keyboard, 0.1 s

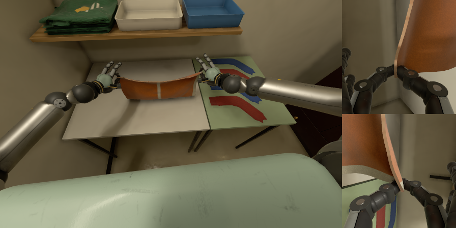R 175 461 555, -36 43 83, -14 -90 41, 0, tips 0 -4 142, 23 78 145, 0 7 148, -23 88 141. L -297 467 516, 23 44 87, -8 90 -44, 0, tips 0 3 142, 23 -78 145, 0 -8 147, -23 -78 145. Base. Head -6 59. Camera 1457, 0 86 52, 100 0 0

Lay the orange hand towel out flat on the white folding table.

R> f6 s7 k1 L> d1 f5 s7 k1
